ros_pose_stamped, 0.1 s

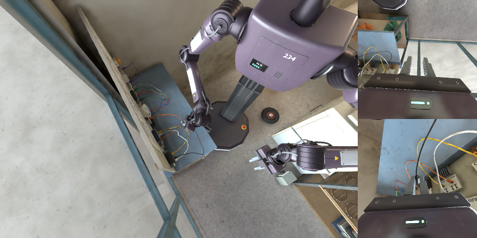R 383 -212 146, 8 -45 -89, 99 17 0, 11. L 407 198 284, 26 -14 -96, 48 88 0, 30. Base. Camera 632 -44 1125, -24 -21 -95, -56 83 -4
right_pose: {position: {x: 0.3833, y: -0.2124, z: 0.1463}, orientation: {x: 0.627, y: 0.742, z: -0.154, w: 0.181}}
right_gripper: {position: 0.0111}
left_pose: {position: {x: 0.4067, y: 0.1980, z: 0.2836}, orientation: {x: 0.245, y: 0.958, z: -0.037, w: 0.143}}
left_gripper: {position: 0.0298}
base: {forward: 0.0000, left: 0.0000, turn_left: 0.000}

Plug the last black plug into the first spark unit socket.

right_pose: {position: {x: 0.4085, y: -0.1988, z: 0.1708}, orientation: {x: 0.514, y: 0.824, z: -0.127, w: 0.201}}
right_gripper: {position: 0.0000}
left_pose: {position: {x: 0.4068, y: 0.1982, z: 0.2836}, orientation: {x: 0.245, y: 0.958, z: -0.037, w: 0.143}}
base: {forward: 0.0000, left: -0.0001, turn_left: 0.000}
